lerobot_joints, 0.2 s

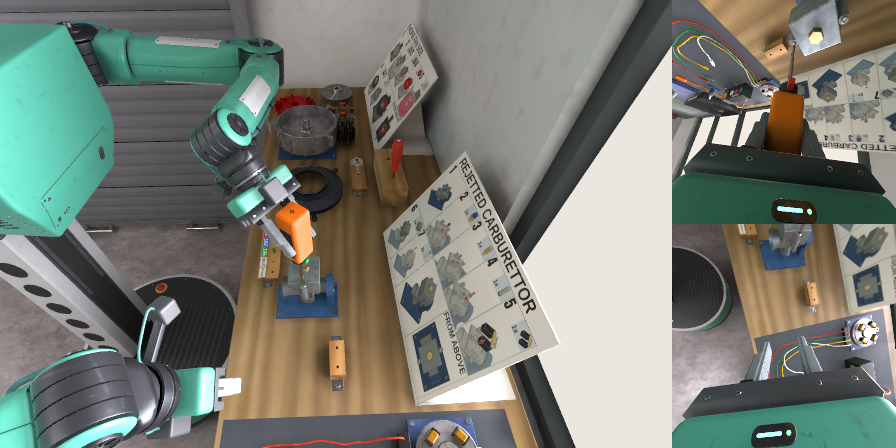R joints 77 82 -75 116 -81 69 -63, 516 -380 233, 24 35 -90, 96 4 27, 39. L joints 85 10 -82 102 -132 74 -121, 605 -149 284, 58 -39 -71, 56 83 1, 42. Torso joints 656. Base. Camera 694 -529 764, -4 66 -75, 100 6 0
{"right_j1.pos": 77.0, "right_j2.pos": 81.6, "right_j3.pos": -74.7, "right_j4.pos": 116.2, "right_j5.pos": -81.3, "right_j6.pos": 69.4, "right_j7.pos": -62.7, "right_grip.pos": 35, "left_j1.pos": 84.5, "left_j2.pos": 10.1, "left_j3.pos": -81.6, "left_j4.pos": 101.6, "left_j5.pos": -131.9, "left_j6.pos": 73.7, "left_j7.pos": -120.9, "left_grip.pos": 38, "t1.pos": 656.0, "forward.pos": 0.0, "left.pos": 0.0, "turn_left.pos": 0.0}

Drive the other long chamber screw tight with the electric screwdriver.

{"right_j1.pos": 77.0, "right_j2.pos": 81.5, "right_j3.pos": -74.7, "right_j4.pos": 116.0, "right_j5.pos": -81.2, "right_j6.pos": 69.5, "right_j7.pos": -62.8, "right_grip.pos": 35, "left_j1.pos": 84.0, "left_j2.pos": 10.1, "left_j3.pos": -82.1, "left_j4.pos": 101.2, "left_j5.pos": -132.4, "left_j6.pos": 73.3, "left_j7.pos": -120.9, "left_grip.pos": 29, "t1.pos": 655.4, "forward.pos": 0.0, "left.pos": 0.0, "turn_left.pos": 0.0}
